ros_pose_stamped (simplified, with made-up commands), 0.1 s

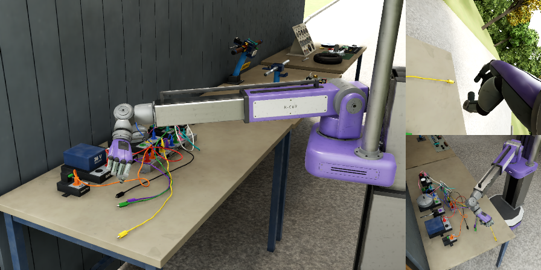R 707 441 149, 16 32 -94, -57 80 17, 11, tips 17 26 104, 17 69 105, 6 36 86, -9 32 79, -18 32 70. Base. Camera 87 1556 805, 27 -89 -37, -95 -30 1
pose: {position: {x: 0.7068, y: 0.4415, z: 0.1488}, orientation: {x: -0.288, y: 0.940, z: 0.130, w: 0.125}}
gripper: {position: 0.0111}
thumb: {thumb_x: 0.0174, thumb_y: 0.0261, thumb_z: 0.1041}
index: {index_x: 0.0173, index_y: 0.0688, index_z: 0.1054}
middle: {middle_x: 0.0062, middle_y: 0.0357, middle_z: 0.0863}
ring: {ring_x: -0.0090, ring_y: 0.0318, ring_z: 0.0786}
little: {little_x: -0.0180, little_y: 0.0320, little_z: 0.0698}
base: {forward: 0.0000, left: 0.0000, turn_left: 0.000}

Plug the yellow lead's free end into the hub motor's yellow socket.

pose: {position: {x: 0.6934, y: 0.4690, z: 0.1315}, orientation: {x: -0.383, y: 0.884, z: 0.189, w: 0.192}}
gripper: {position: 0.0109}
thumb: {thumb_x: 0.0173, thumb_y: 0.0262, thumb_z: 0.1040}
index: {index_x: 0.0171, index_y: 0.0684, index_z: 0.1054}
middle: {middle_x: 0.0060, middle_y: 0.0360, middle_z: 0.0862}
ring: {ring_x: -0.0090, ring_y: 0.0318, ring_z: 0.0781}
little: {little_x: -0.0179, little_y: 0.0322, little_z: 0.0703}
base: {forward: 0.0001, left: 0.0001, turn_left: 0.000}
